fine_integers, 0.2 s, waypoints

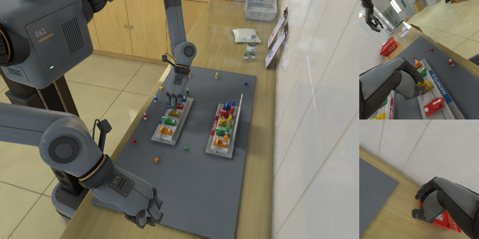R 611 -352 251, 1 1 -100, 100 3 1, 28, tips 17 24 123, 25 68 125, 6 69 124, -13 40 67. L 445 169 85, -1 -1 -100, -12 99 -1, 8, tips 17 -33 124, 24 -57 125, 6 -58 124, -14 -43 56. Base. Camera 786 -546 755, -29 66 -69, 92 40 0
61090,-35172,25080,21845,22564,162,2758,1665,2447,12327,2545,6839,12506,560,6871,12447,-1310,4018,6652,44467,16877,8545,1871,-31266,191,836,1660,-3292,12392,2440,-5708,12460,560,-5848,12437,-1358,-4302,5634,0,0,0

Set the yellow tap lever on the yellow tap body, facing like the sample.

61093,-35216,25067,21848,22566,167,2771,1660,2445,12323,2537,6846,12504,560,6877,12444,-1327,3983,6631,44022,16660,8592,-6492,-30628,170,0,1773,-4170,12142,2439,-5204,12284,560,-5377,12234,-1347,-4306,5625,16,0,0
